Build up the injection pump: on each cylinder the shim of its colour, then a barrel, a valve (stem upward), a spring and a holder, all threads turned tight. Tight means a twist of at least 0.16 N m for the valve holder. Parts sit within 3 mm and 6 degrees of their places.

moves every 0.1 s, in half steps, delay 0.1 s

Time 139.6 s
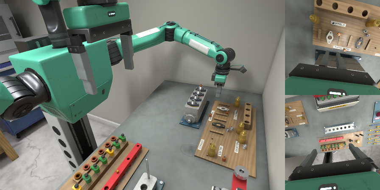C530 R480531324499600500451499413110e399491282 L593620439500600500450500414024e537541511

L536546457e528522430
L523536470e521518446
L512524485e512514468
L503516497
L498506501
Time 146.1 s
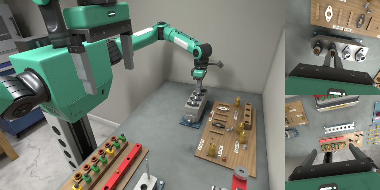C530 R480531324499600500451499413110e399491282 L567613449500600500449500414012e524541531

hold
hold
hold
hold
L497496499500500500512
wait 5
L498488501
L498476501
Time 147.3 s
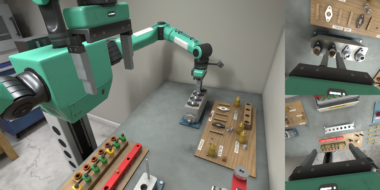C530 R480531324499600500451499413110e399491282 L567612449500600500449500414024e525541531

L497460499
L499452496e502482493
L505464485501500504500
L513484472504500505500
L522516454505500509500
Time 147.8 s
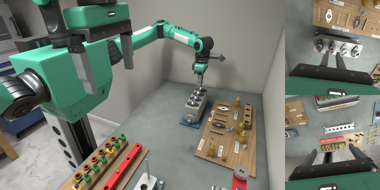C530 R480531324499600500451499413110e399491282 L568604448499600500449499414024e525538530

L530540442509500512500
L533560439509500514500
L530570442507500512500e551508405
L523578453505500509500
L517576466505500507500
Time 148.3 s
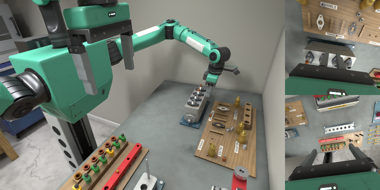C530 R480531324499600500451499413110e399491282 L576616433488599507450500414024e538537509

L510566480
L504550492
L499532498
L498518501
hold
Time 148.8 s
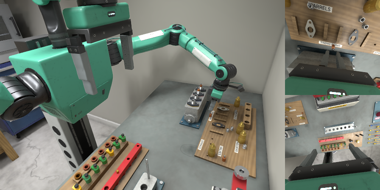C530 R480531324499600500451499413110e399491282 L579632428484598509450500414024e542544499

L498500501
hold
hold
L497506499
L499516498
L499528498e507510483
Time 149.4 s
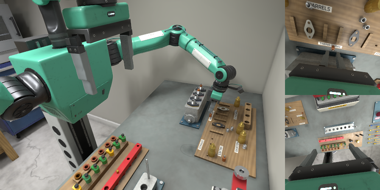C530 R480531324499600500451499413110e399491282 L579633428485598509450500414024e543545499

L498534501e507510483
L498528501
L498516501
L497506499
hold
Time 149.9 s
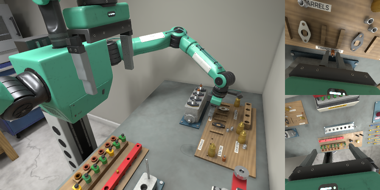C530 R480531324499600500451499413110e399491282 L579641428485598509450500414024e543547497

L498498501
L498498501500502500483
hold
L498498501500500500500
hold
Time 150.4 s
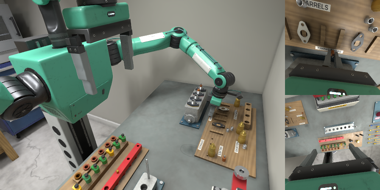C530 R480531324499600500451499413110e399491282 L579641428485598509449500414012e543547496

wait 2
L498488501
L498472501
L496448499
L494428500
L485408505e490462519
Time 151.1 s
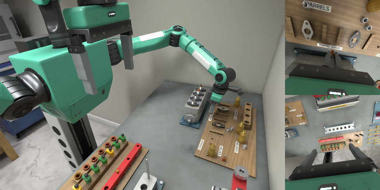C530 R480531324499600500451499413110e399491282 L579634428485598509449500414012e543545498

L474400511e484456527
L458402519e478460540
L444412527e475470547
L436428529e473480550
L436448529e474486546
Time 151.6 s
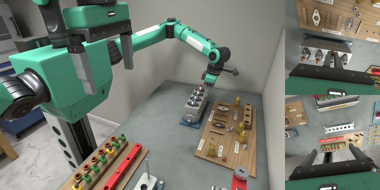C530 R480531324499600500451499413110e399491282 L569610433485599509449500414012e537535509

L449476525
L464500517
L479514507
L492516501
L498510501
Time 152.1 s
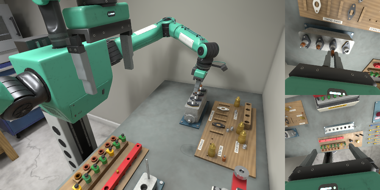C530 R480531324499600500451499413110e399491282 L559607437485598509449500414012e533535518

hold
hold
hold
L497498499
hold
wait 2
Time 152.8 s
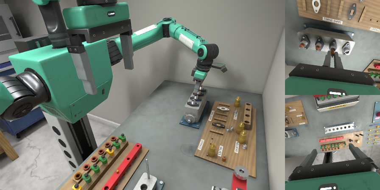C530 R480531324499600500451499413110e399491282 L559608437485598509449500414012e533535517

L498500501
L499502498
L499506498
L499508498
L497508499
L497508499
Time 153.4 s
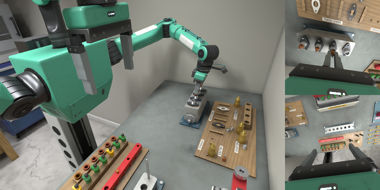C530 R480531324499600500451499413110e399491282 L560610437485598509449500414012e533536517

L497508499
L498508501
L498506501
hold
hold
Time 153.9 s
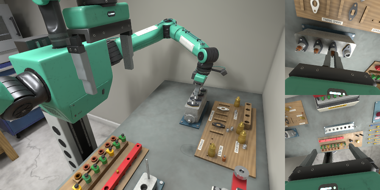C530 R480531324499600500451499413110e399491282 L560612437485598509449500414012e533537517

L498498501500500500512
hold
hold
hold
L496498499
hold
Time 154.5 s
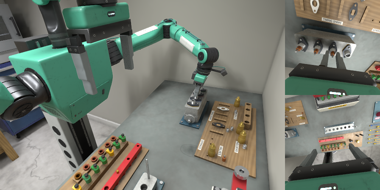C530 R480531324499600500451499413110e399491282 L560612437485598509449500414024e533537517

hold
hold
L498488501
L498476501
L497460499
L498452494
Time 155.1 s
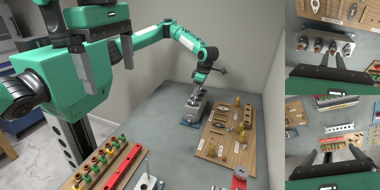C530 R480531324499600500451499413110e399491282 L560610437485598509449500414024e533536517

L499458479499500498500e506478481
L502474459
L504496435499500496500
L506516417498500494500
L506528406498500494500
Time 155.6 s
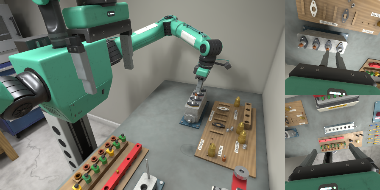C530 R480531324499600500451499413110e399491282 L560603429486599508449500414024e536532511

L506534404496500495500e533500409
L506536406496500495500
L506536406495500493500
L506536406495500493500
L508536404495500493500e516516409
